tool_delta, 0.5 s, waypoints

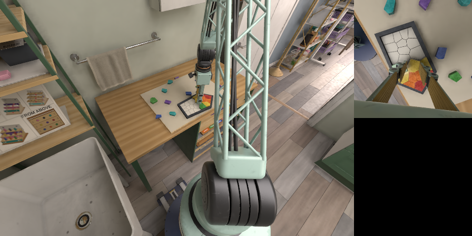R 155 726 774, 0 100 0, -4 0 100, 45. Base. Camera 784, 0 77 63, 100 0 0

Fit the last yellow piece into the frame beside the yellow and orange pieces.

R500500500500500500515 B500500500
